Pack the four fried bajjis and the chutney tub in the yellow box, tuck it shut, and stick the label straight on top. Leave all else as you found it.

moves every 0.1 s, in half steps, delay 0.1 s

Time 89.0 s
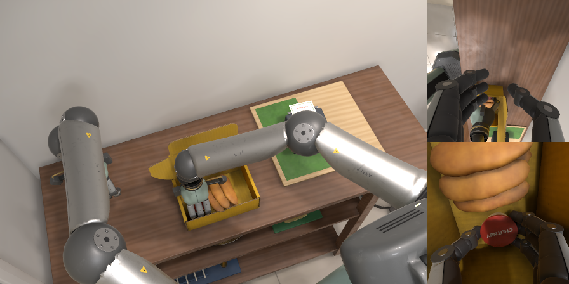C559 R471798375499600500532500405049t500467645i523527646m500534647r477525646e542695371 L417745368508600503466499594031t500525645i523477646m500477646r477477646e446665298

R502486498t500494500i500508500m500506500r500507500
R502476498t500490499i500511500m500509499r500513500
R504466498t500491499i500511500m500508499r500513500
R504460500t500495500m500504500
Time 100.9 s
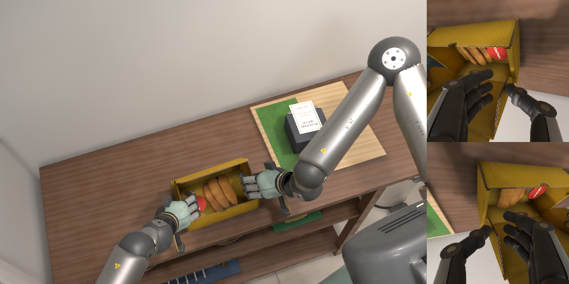C559 R513772381448574542422479442022t500478645i523519647m500518647r477518647e583666394 L464771365514574566403522497021t500522645i523483647m500483647r477485647e426701249

R512482477t500490501i500512500m500512500r500512500 L510482477t500497500
R515478467t500490501i500512500m500512500r500512500 L515476467t500496500
R515476461t500489500i500512500m500512500r500512500e475470472 L515476463t500496500
R515476463t500488500i500512500m500512500r500512500e475468468 L515476465
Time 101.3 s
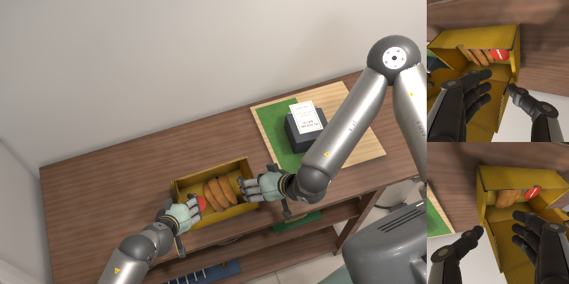C559 R515769377448575542422478442048t500466645i523533647m500532647r477532647e581662392 L466768361514575565403522496023t500522645i523482647m500482647r477482647e427700245

R513478467t500487500i500512500m500512500r500512500e479472472 L513478469
R510482475t500487500i500512500m500512500r500512500e486480479 L512482475
R515488485500502498500t500489500i500510500m500510500r500511500e491484485 L502488482
R530494499497510492500i500505499r500507499e499484488 L480496482498498498500
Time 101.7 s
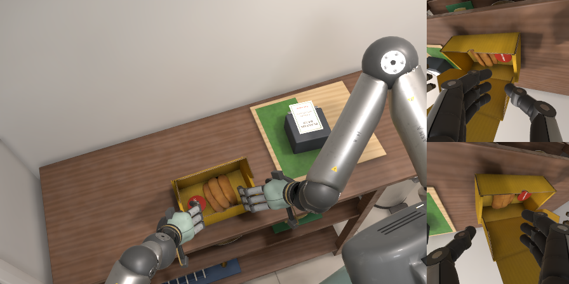C559 R517764370448575542421478442076t500453645i523548647m500546647r477546647e577656385 L468764354514575565403522496020t500520645i523482647m500482647r477482647e428699239

R547496512495518484500e511478491 L454502480495496494500
R570494522492524475500e537482505 L422508483493496493500
R577480529489522467500i500501500e572484522 L408510500489506493500
R553452531480500462500e625476531 L422510547482526498500
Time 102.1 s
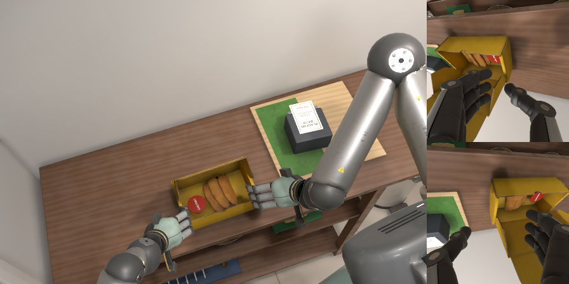C559 R527763372463581545413486452088t500446645i523552646m500552647r477553646e580652384 L458764350516576563403525493020t500520645i523482647m500482647r477482647e429700232

R523426532468476461500e643478523 L442506590476542502500
R500420526465464465500 L459502604476546502500
R487428517469460471500 L467502597480542504500
R477434508474460474500 L470504587482540504500e530456674
